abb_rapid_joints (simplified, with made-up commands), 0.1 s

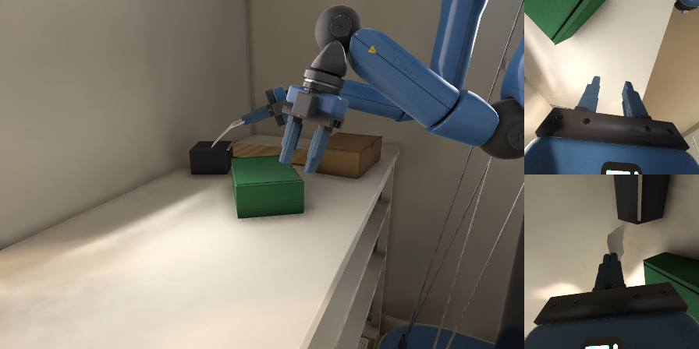R joints -4 -2 108 -4 -36 -87, 628 -189 169, 94 2 -35, -35 -1 -94, 0. L joints -9 10 117 -9 -111 59, 515 177 157, 29 10 -95, -78 60 -18, 41. Torso joints 756. Base. Camera 563 788 342, 3 -95 -32, -100 -2 -3
T_ROB_R: MoveAbsJ [-3.6,-2.1,107.6,-3.6,-35.9,-86.6], v10, fine, tool0;
T_ROB_R: g_MoveTo 0.3;
T_ROB_L: MoveAbsJ [-9.3,9.9,116.8,-8.7,-110.6,59.1], v10, fine, tool0;
T_ROB_L: g_MoveTo 41.4;
Set_torso [756.4];
Set_base [0.0,0.0,0.0];

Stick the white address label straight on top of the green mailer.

T_ROB_R: MoveAbsJ [-11.5,-5.4,110.6,-11.9,-36.8,-77.6], v400, fine, tool0;
T_ROB_R: g_MoveTo 1.5;
T_ROB_L: MoveAbsJ [-12.1,15.7,109.6,-7.6,-112.7,77.9], v300, fine, tool0;
T_ROB_L: g_MoveTo 31.4;
Set_base [-0.1,0.0,0.0];
